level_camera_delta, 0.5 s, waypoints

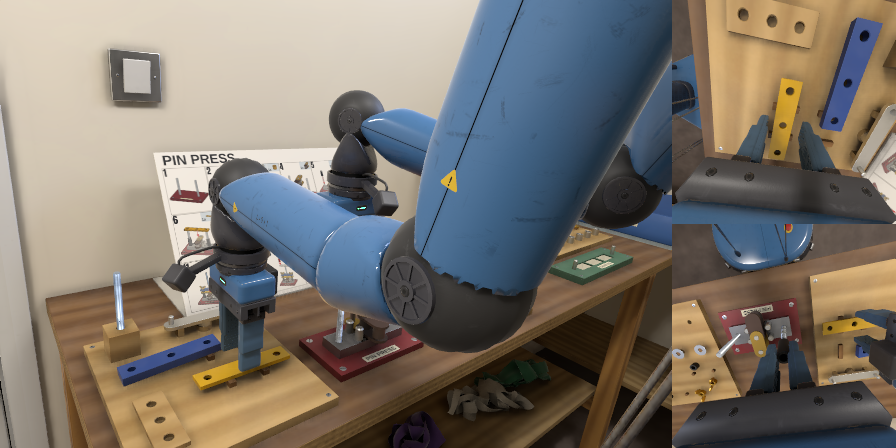R 32 264 608, 0 100 0, -79 0 -61, 17. L -104 351 528, 0 100 0, -61 0 79, 44. Base. Camera 1204, 2 30 96, 100 -7 0

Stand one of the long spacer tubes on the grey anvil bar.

R500554500500500500484 L500500500 B500500500
